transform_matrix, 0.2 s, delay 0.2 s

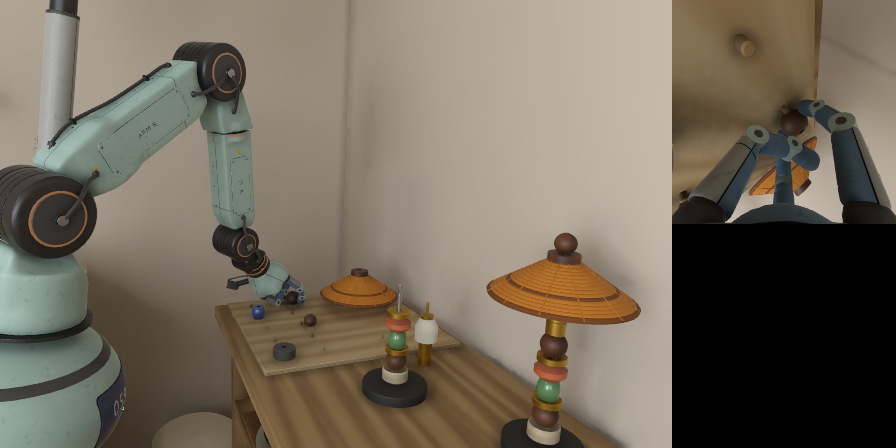R 382 401 842, 50 49 -71, 51 50 70, 39, tips 0 28 102, 24 13 151, -24 13 151. Base. Camera 256 -797 1265, 19 96 -19, 98 -19 3
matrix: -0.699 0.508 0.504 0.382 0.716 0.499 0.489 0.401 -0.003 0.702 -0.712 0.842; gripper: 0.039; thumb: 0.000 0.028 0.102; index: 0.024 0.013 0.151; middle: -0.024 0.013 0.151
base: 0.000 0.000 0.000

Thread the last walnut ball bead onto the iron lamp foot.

matrix: -0.699 0.508 0.504 0.383 0.716 0.499 0.489 0.399 -0.003 0.702 -0.712 0.859; gripper: 0.023; index: 0.017 0.011 0.151; middle: -0.017 0.011 0.151
